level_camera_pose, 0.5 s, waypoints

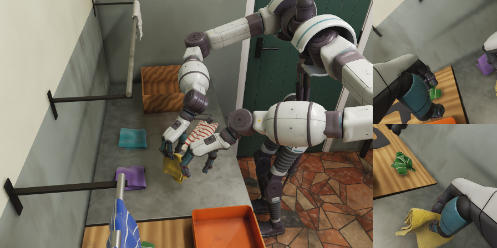R -64 944 1030, -9 99 -6, -79 -10 -60, 7, tips 18 41 153, 29 67 155, 6 68 155. L 31 841 838, -20 98 -7, 94 21 28, 50, tips 21 -23 153, 30 -93 155, 6 -93 155. Base. Camera 1913, 0 60 80, 100 1 0
R484736508491599494421490440007t500500500i500500500m500500500 L508710459480598493594521528050t500500500i500500500m500500500 B500500500

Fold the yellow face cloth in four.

R474734510483598493409482462000t505527491i500483493m501491495 L508710459480598493594521528051t500501500i500499500m500500499
